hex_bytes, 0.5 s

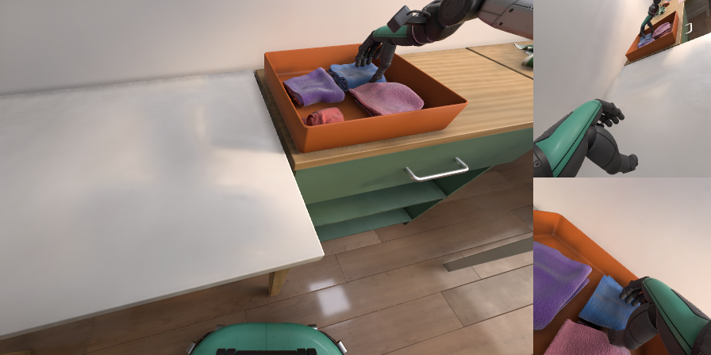R 273 243 543, -6 97 22, -26 -23 94, 57, tips 15 11 124, 21 83 125, 4 82 125, -12 83 122, -27 84 110. L -470 157 170, 9 99 12, -55 15 -82, 66, tips 15 -6 124, 21 -88 125, 4 -88 125, -12 -88 121, -27 -88 110. Base. Head 0 32. Camera 1089, 0 80 60, 100 0 0

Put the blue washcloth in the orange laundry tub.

7F682D6F385E7F67F768B800800800800800800800800800800800800800800800800800800800800800508800800800800800800800800800800800800800800800800800800800800
